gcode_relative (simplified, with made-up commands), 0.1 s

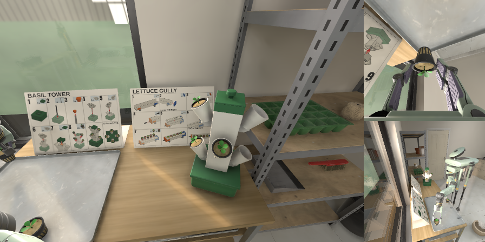R 868 544 908, 42 45 -79, -73 68 0, 55. Base. Head -18 36. Camera 239 -28 1362, 77 -25 -59, -31 -95 0

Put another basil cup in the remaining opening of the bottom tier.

G91 G1 X-10.7 Y-20.1 Z5.8 A0.0 B0.0 C0.0 S54.2
